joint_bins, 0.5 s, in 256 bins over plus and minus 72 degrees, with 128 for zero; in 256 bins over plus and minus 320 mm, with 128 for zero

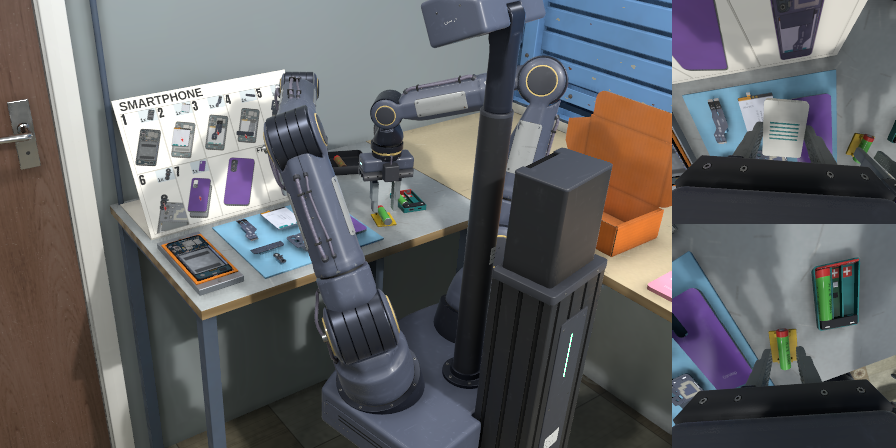R joints -36 3 -9 113 -18 74 63, 328 -145 39, 0 0 -100, -51 -86 0, 34. L joints -32 35 8 72 -20 87 18, 456 -11 82, 0 0 -100, -41 -91 0, 57. Torso joints 278. Base. Camera -664 972 808, 63 -61 -48, -69 -72 1

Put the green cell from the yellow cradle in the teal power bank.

129 129 128 130 128 125 128 26 128 128 128 128 128 128 128 110 128 128 128 128
